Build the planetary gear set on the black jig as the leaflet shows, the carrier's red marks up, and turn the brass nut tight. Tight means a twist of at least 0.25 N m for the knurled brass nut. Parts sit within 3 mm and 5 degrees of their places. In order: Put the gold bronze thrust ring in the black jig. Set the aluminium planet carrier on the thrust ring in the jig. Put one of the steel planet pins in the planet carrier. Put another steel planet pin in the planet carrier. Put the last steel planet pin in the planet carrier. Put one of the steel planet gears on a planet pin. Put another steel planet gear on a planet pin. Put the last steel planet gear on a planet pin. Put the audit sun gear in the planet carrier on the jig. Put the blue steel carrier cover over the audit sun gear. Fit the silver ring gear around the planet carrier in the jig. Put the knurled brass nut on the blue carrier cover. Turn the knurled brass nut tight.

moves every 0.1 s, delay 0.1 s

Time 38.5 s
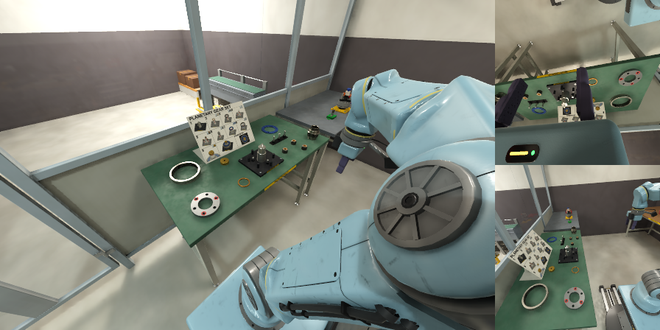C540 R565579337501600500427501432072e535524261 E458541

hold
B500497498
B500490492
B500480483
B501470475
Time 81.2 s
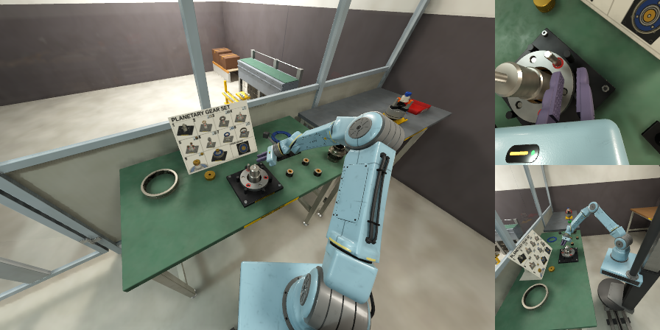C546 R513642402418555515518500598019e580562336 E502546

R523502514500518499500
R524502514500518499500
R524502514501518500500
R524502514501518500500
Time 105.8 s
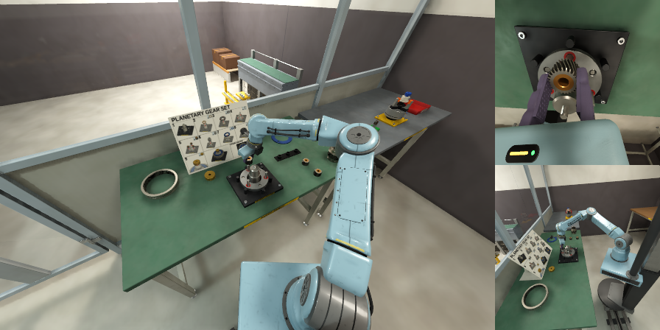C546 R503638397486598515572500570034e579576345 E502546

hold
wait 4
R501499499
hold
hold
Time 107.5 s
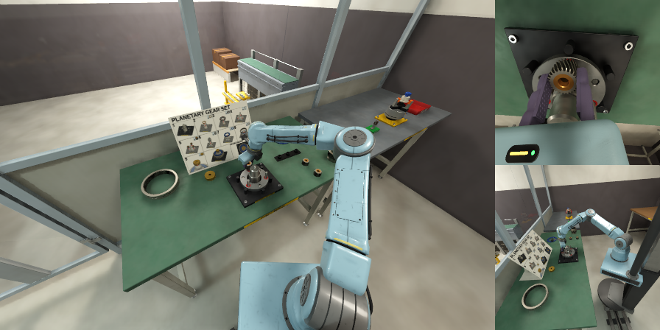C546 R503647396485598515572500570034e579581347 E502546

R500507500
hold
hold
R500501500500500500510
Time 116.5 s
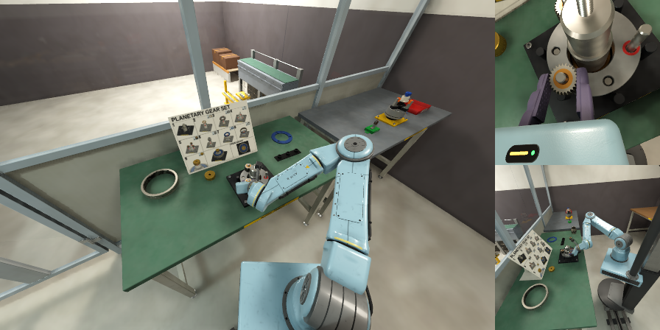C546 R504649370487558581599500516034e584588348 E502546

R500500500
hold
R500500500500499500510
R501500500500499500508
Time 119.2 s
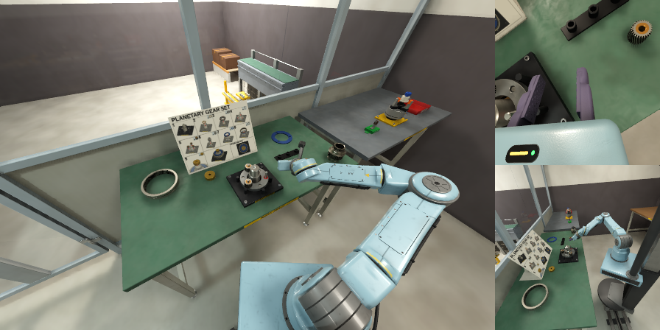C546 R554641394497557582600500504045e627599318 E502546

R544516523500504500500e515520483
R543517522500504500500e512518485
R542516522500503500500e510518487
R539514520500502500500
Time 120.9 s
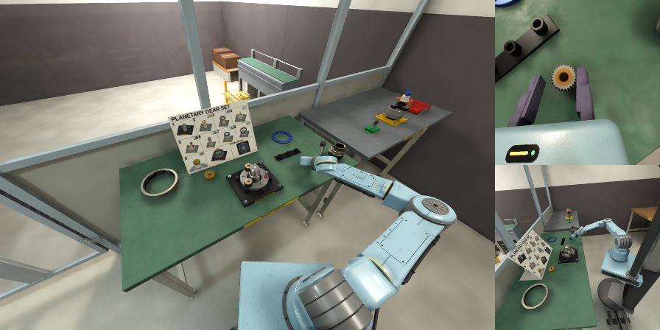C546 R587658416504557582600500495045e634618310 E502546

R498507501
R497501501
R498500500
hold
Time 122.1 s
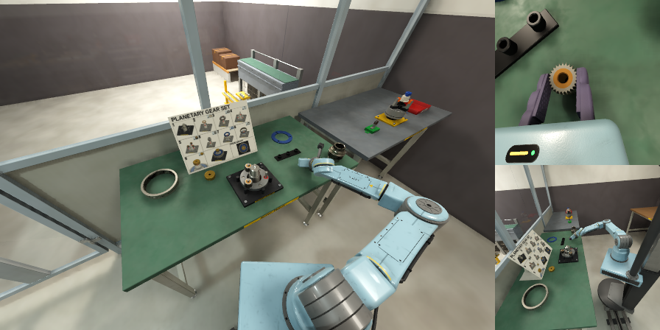C546 R586661417504557582600500495034e634620311 E502546

hold
R498492499500499500500
R495485497500497500500
R484480492500493500500e503485498
R473480486500489500500e501485497
R464479482500486501500e501480496
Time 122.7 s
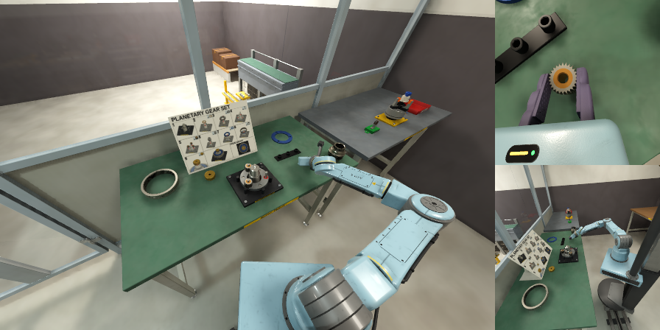C546 R583657415500557582600500500034e634616310 E502546

R460479480500484501500e500479497
R458477479500482500500e498478499
R458477479500482500500
R458478479500482500500
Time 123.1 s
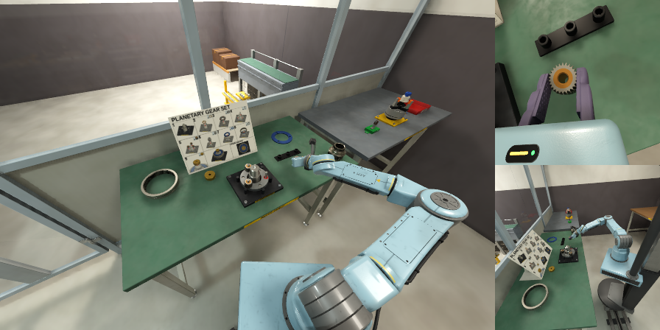C546 R566647407481557580597500524034e634607309 E502546

R458478478500483500500
R459480478500483501500e492476503
R458481478500482501500e490478505
R459487479500483500500e490482507
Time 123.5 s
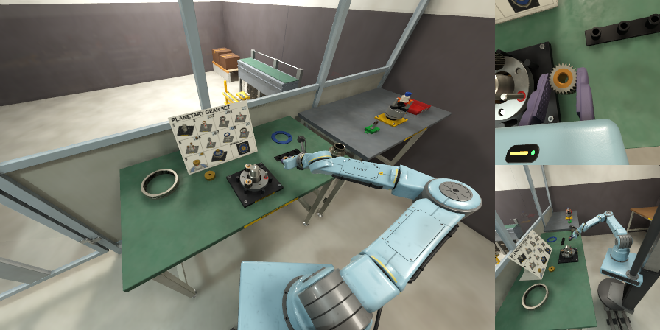C546 R548638397461557572588500548034e631595310 E502546

R460493479500483500500e489487510
R464500481500485501500e491494511
R470505483500487501500e492500511
R478506487500490500500e493504510
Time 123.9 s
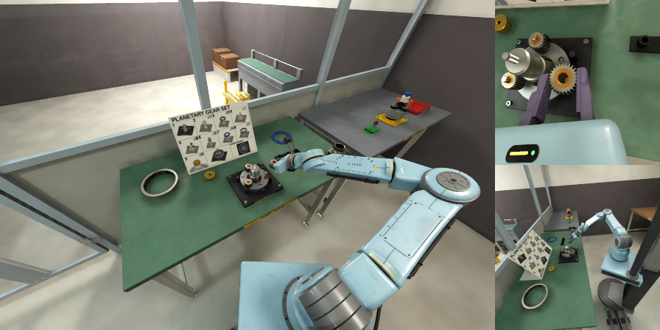C546 R531635388444557560573500568034e627590314 E502546

R486505492499493500500
R492502496
hold
hold
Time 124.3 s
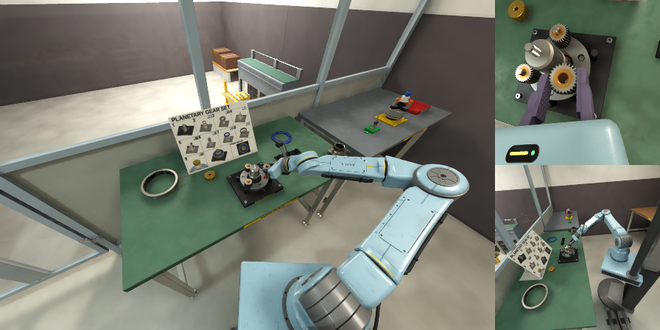C546 R523637384438557553565500576034e625590317 E502546

R501500499
hold
R501504500501500500500
R502508501
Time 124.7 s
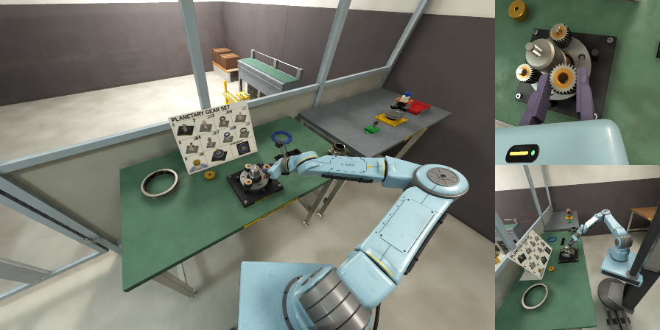C546 R523637384438557554565500576034e625590317 E502546

R502510501
R501511500
R500516499
R500520500e504527504
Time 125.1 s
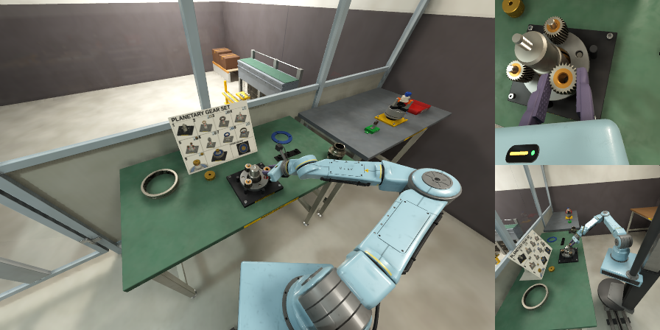C546 R524642384438557554565499576034e626595318 E502546

R500518500e504527503
R500513500e502517502
R500507499e500506501
hold
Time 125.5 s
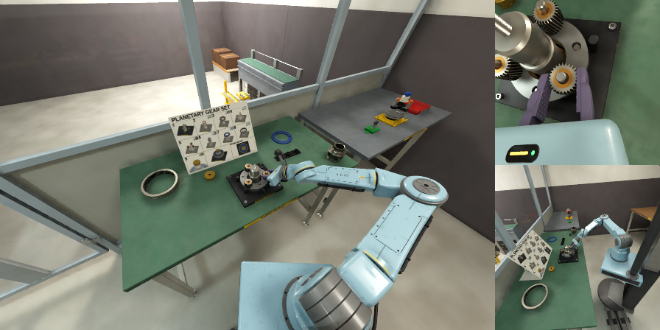C546 R524649384438557554565499576034e627605319 E502546

hold
hold
R500501500500500500510
R501501501500500500508
hold
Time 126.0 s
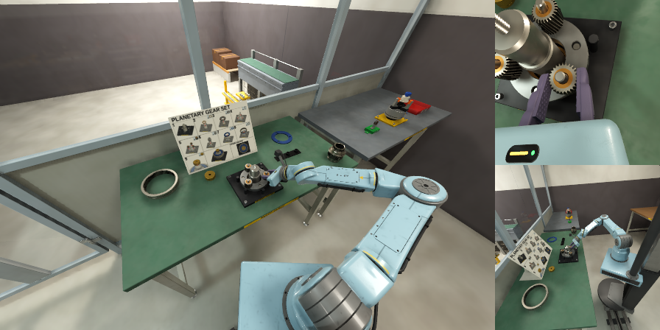C546 R524650384438557554565499576035e627605320 E502546

hold
hold
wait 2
R501491499
R503480498500500500505
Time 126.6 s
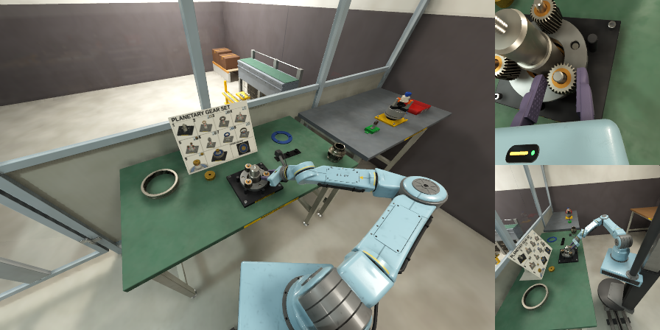C546 R524650384438557554565499576042e627605319 E502546

R509470499500501500500
R516465503500504500507e501461482
R530473510500509500500e506474478
R544487517500513500503e513490475
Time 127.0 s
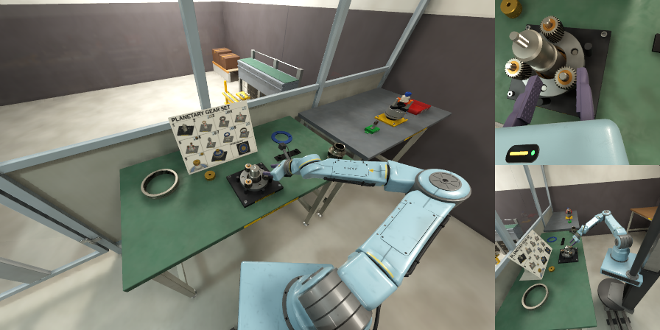C546 R528638384439557556567499574051e627591314 E502546

R552496520501515500500
R553500521501516500500
R552502520500516500500e512506482
R553502520500516500505e511509484
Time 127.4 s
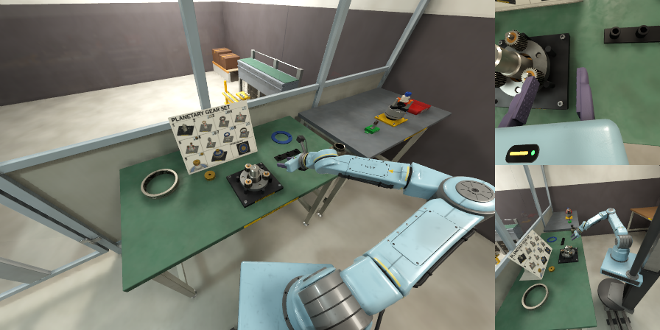C546 R549634392452556568582499558054e633589304 E502546

R552502519500516500500e509507486
R552501519500516500500e507505488
R554501520500516500500e506505490
R553502519500516500505e504506494
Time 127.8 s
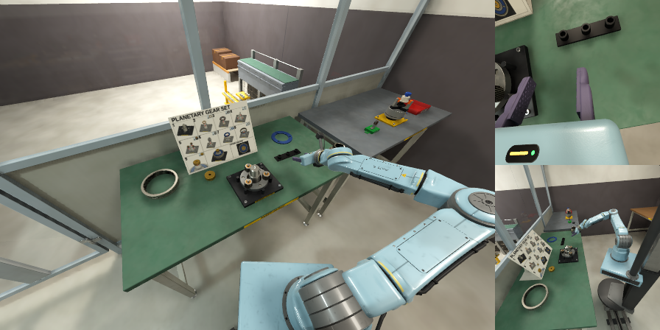C546 R572635401470556577593500536059e637592298 E502546

R553502519500516500500e504507495
R554501519501516500500
R554501519501516500503
R553501519500516499505e499504505
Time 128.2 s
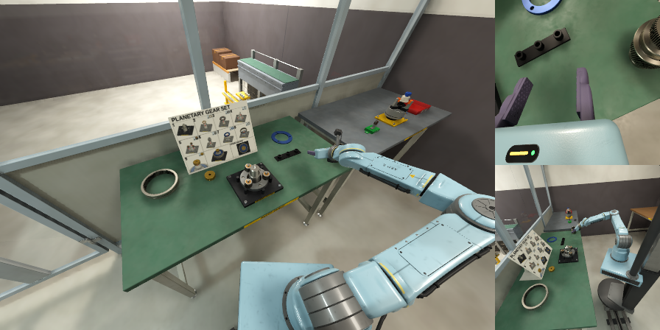C546 R596636409489556582599500513064e638594295 E502546

R552501518500516499500e499506506
R552502518500516500500e498506508
R549501517500515500500e497505510
R542500515500513500503e497505510
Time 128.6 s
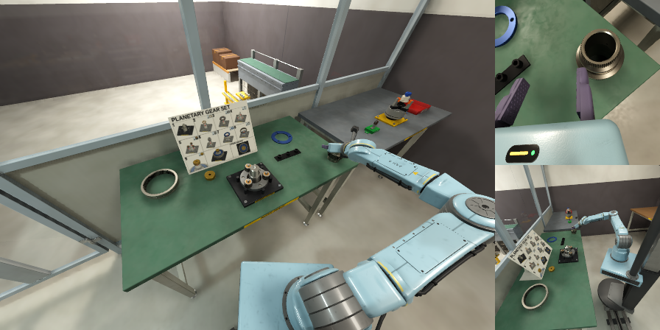C546 R619637417509556582599500489069e638596298 E502546

R531501511501509500500
R520501507501506499500
R509500504500503499500
hold
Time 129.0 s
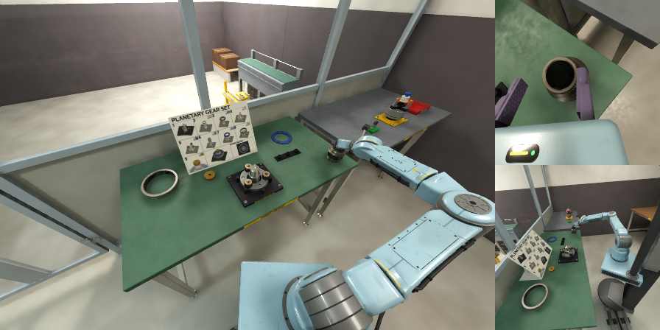C546 R634637422521556580597500474072e637598301 E502546

hold
hold
R500505503
R499510506
R499515506
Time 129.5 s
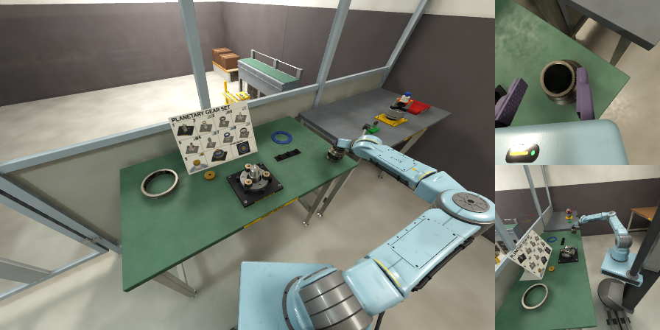C546 R634638423522556580596500474072e636598302 E502546

R500515503
R500514501
R499511501500500500492
R498506501
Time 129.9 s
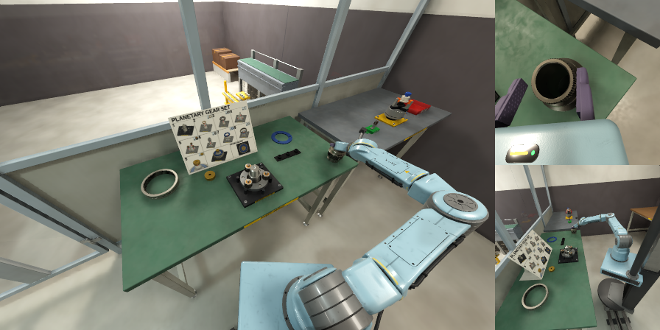C546 R634644425522556580596500474072e636603304 E502546

R497503501
hold
hold
hold
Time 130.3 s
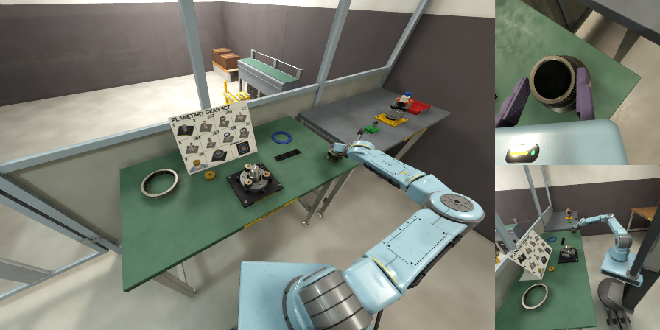C546 R633646425522556580596500474064e636604305 E502546

R500499500500500500460
R500499500500500500460
R500500500500500500460
R500500500500500500490
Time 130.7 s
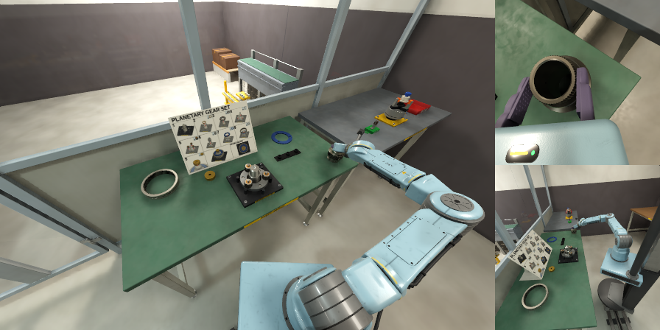C546 R633646425522556580596500474059e636604305 E502546

R500500500500500500490
R500500500500500500490
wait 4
R497492499e500498499
R492484498500499500500
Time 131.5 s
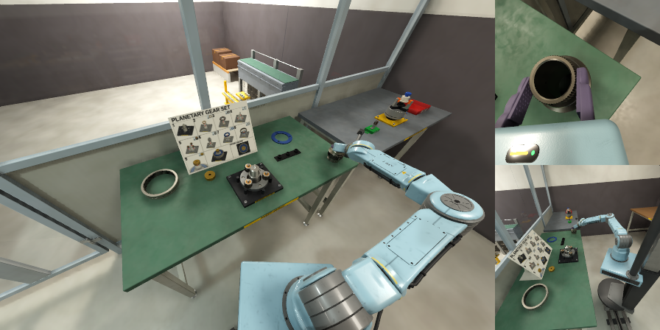C546 R633646425522556580596500473059e636604305 E502546

R478478494501495500500
R465477488502493501500
R455478483501491502500e502486490
R452477483501490501500e501487492
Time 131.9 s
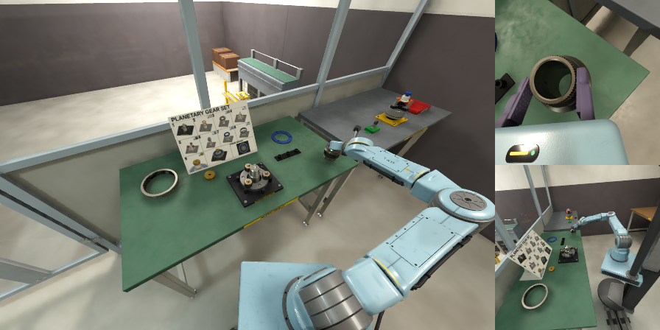C546 R622639421516557581598499481059e636598303 E502546

R449478483502490501500e499485494
R449480483502490501500e497485497
R449480483501489502500
R450479483501490502500
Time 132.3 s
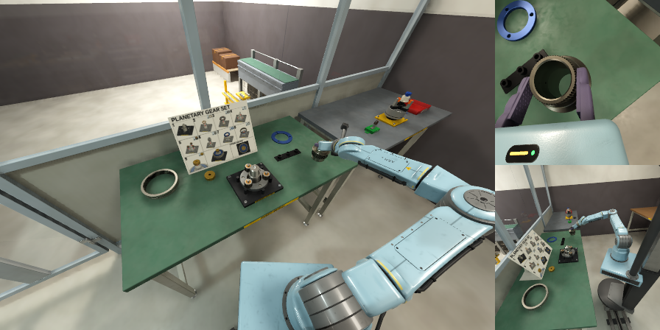C546 R600632414503557582600499497059e635592300 E502546

R449480483501490501500e494485501
R448480483501489501500e494488503
R449480483501490502500
R450479482501490502500
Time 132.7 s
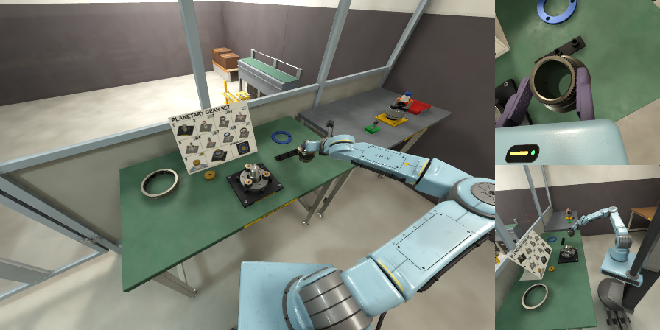C546 R578625407490557582599499513059e632584300 E502546

R450480483501490501500e489486507
R450480483501489501500
R449481483501489502500
R449480482501490502500e485485510
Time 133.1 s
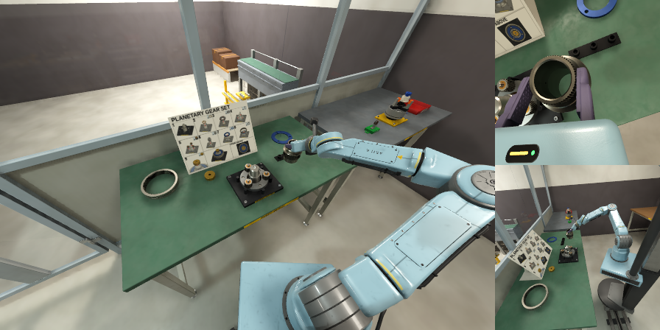C546 R556617400477557579596499528059e627576303 E502546

R450480482500490501500e484486512
R451480482500490501500e483485512
R451480482501490502500e481484511
R452483483500490502500e480486512
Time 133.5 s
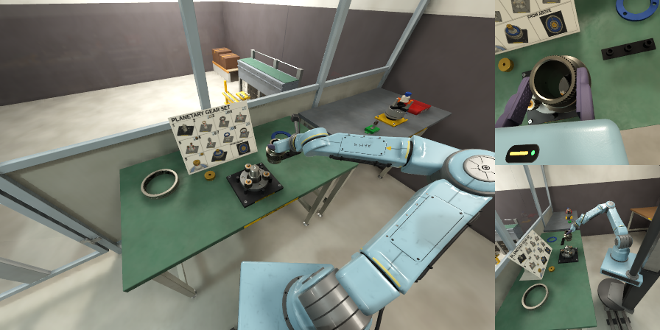C546 R534610392465557575590499543059e620569308 E502546

R456488484500490501500
R462495486500492501500
R475502490500495502500
R485506494500497502500
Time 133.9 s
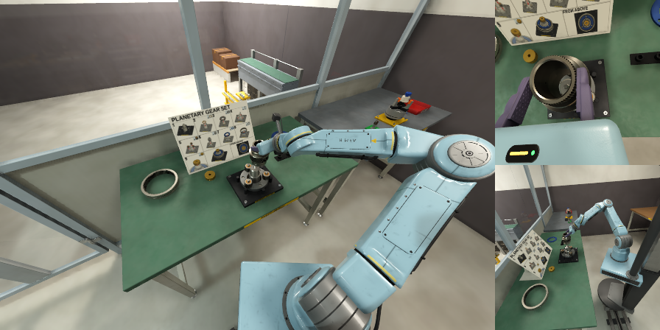C546 R516607386456557570584499554059e611564314 E502546

R495504497500498501500
hold
R501497498
hold
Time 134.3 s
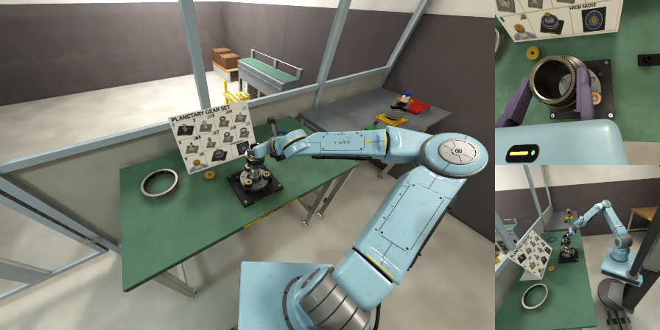C546 R513609385454557569583499556059e610565317 E502546

R501498499500500502500
R500505499500500503500e504512505
R500513499e505518509
R500515499499500502500e503517509
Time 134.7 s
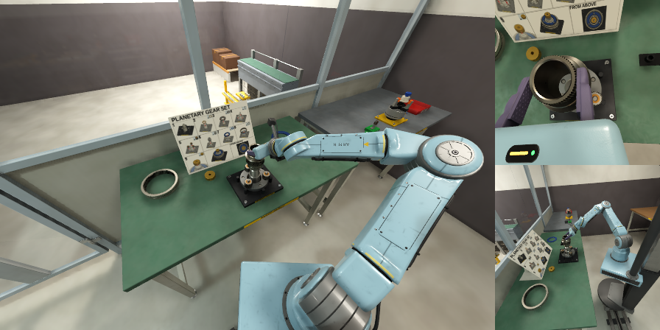C546 R513612385454556569583500556059e611567318 E502546

R500514499e503515508
R500514498e503517508
R500516498
R501518498
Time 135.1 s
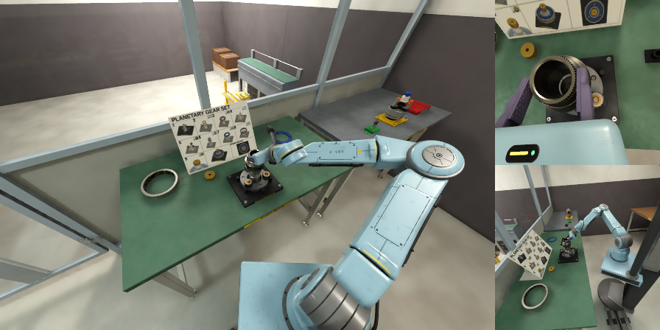C546 R513620386454556569583500556059e612574323 E502546

R501519498
R501518499
R500516498
R500512498500499501500e502517505
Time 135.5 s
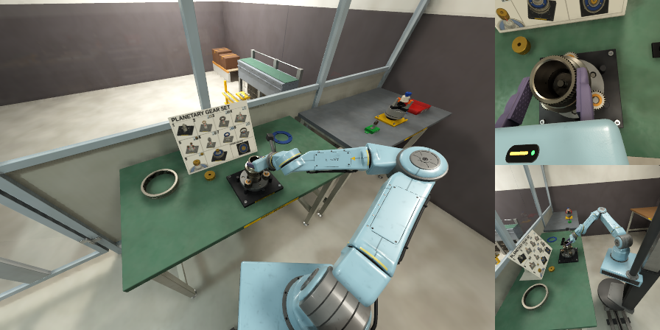C546 R513629386454556569583500556059e613582326 E502546

R500506499499498502500e503513502
R500502499499497502500
R500501499500497502500
R500503499500497501500
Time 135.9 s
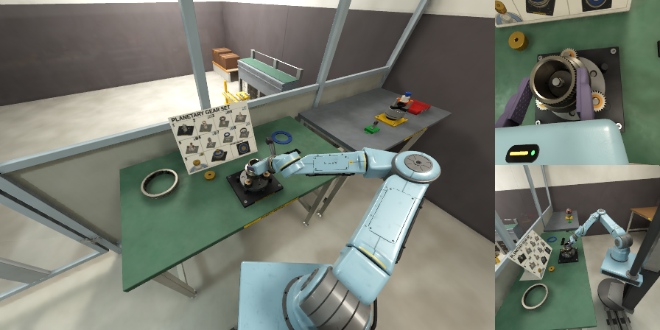C546 R513633386452556567581501558059e614588328 E502546

R499504500499497501500
R500506499499498501500
R500511499
R500512499
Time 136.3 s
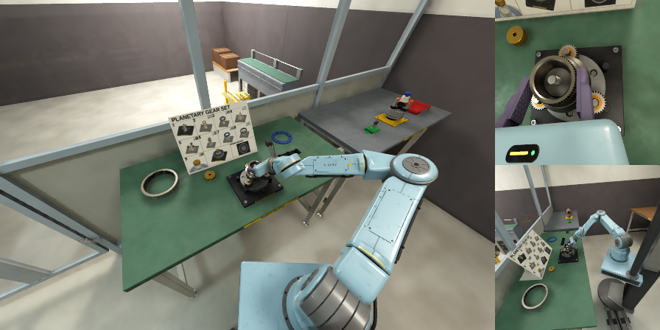C546 R513637386449556565579500561059e615590328 E502546

R500508499
R500503499499500502500
hold
hold
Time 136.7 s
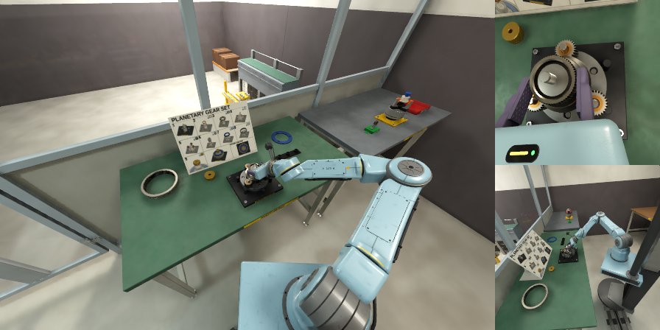C546 R513640386449556565579501561059e616595329 E502546

R500503500500500500510
R500503501499500500508
hold
hold
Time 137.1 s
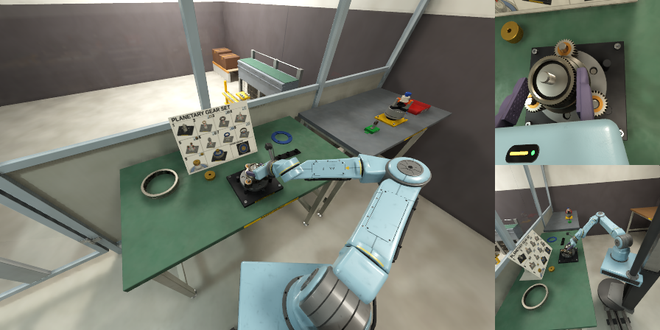C546 R513640386449556565579501561067e616595330 E502546

R501500500500500500500
hold
R500500500
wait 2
R501492498e501495497
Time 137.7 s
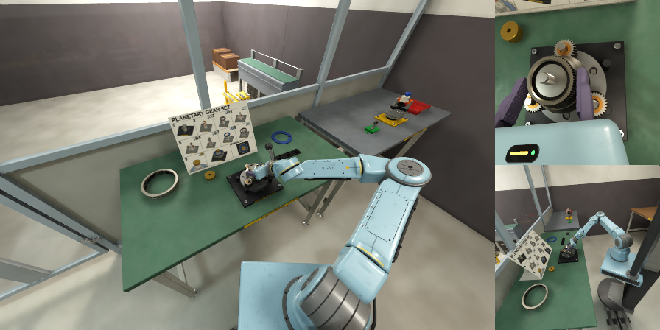C546 R513640386449556565579501561067e616595330 E502546

R502482498500500500496
R504472500
R505466505500501500494
R508472519500502500500e496475491
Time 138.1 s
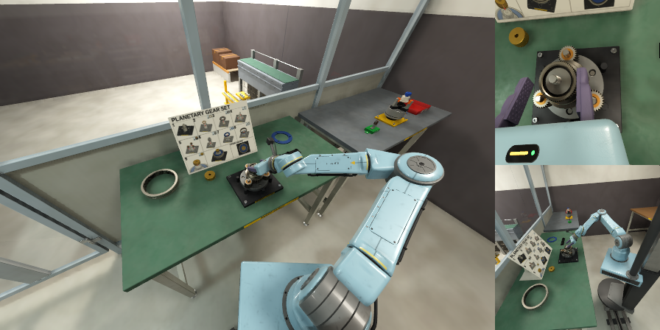C546 R514631386449556565579501561061e616588327 E502546

R512486533500503500497
R516502542501505500500
R517513544501505500500e498518512
R517520544501505501500
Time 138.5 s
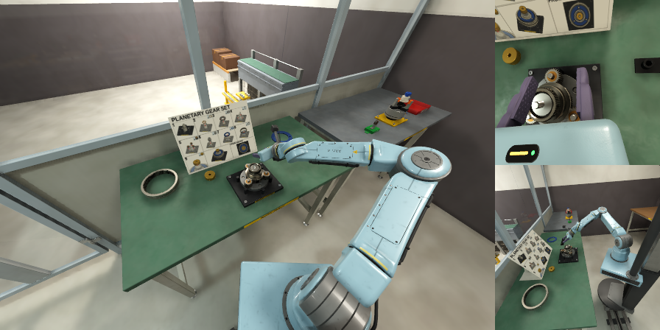C546 R520627401453556568583500556056e614582326 E502546

R517521545501506501496
R516519544501505500500
R516519545501505500497e490520516
R517520545501505500500e490523516
